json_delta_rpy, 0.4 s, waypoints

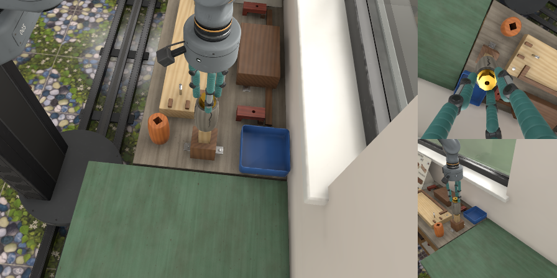R 554 -84 250, 1 0 -100, -93 37 -1, 40. Base. Camera 564 -538 872, 0 49 -87, 99 9 5

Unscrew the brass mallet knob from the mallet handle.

{"arm": {"position": {"x": 0.0, "y": -0.3, "z": -0.7}, "rotation": {"roll": 0.1, "pitch": 0.0, "yaw": -55.8}}, "base": {"forward": 0.0, "left": 0.7, "turn_left": 0.0}}
